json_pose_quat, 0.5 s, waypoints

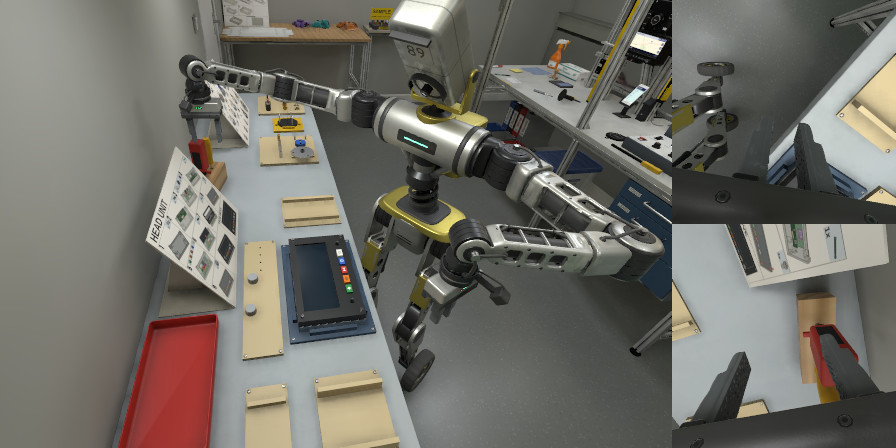R 404 -564 1114, 0 1 -100, 76 -65 0, 65. L 379 290 1032, 0 0 -100, 98 -20 0, 21. Base. Camera 877 424 1645, -57 -51 -64, -70 72 5
{"right": {"position": [0.404, -0.564, 1.114], "rotation": [0.004, -0.907, -0.420, -0.004], "gripper": 0.065}, "left": {"position": [0.379, 0.290, 1.032], "rotation": [0.000, -0.773, -0.634, 0.000], "gripper": 0.021}, "base": [0.000, 0.000, 0.000]}

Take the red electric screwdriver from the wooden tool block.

{"right": {"position": [0.411, -0.638, 1.122], "rotation": [-0.003, -0.935, -0.355, -0.004]}}
